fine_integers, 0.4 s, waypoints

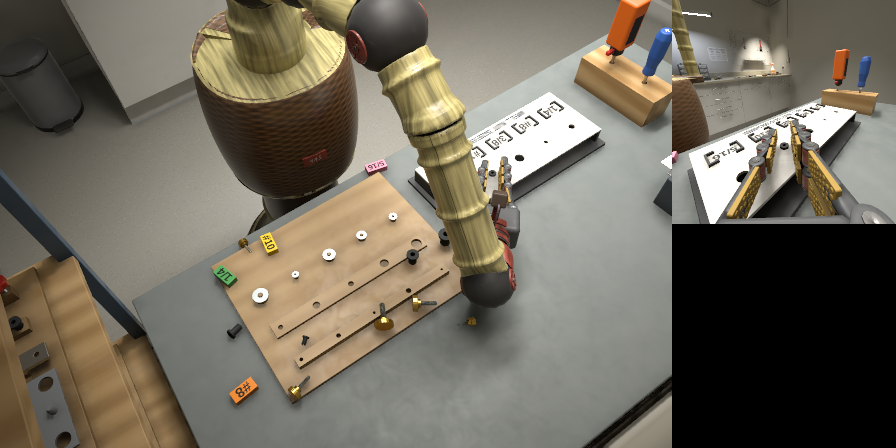R 511 257 69, -77 62 -15, 63 78 1, 21. Base. Camera 1026 -256 891, -55 19 -81, 45 89 -9
51142,25715,6892,-5784,-16550,-5073,2114,0,0,0

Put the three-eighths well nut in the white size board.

51214,25536,8898,-5792,-16735,-5104,3915,-3,9,0
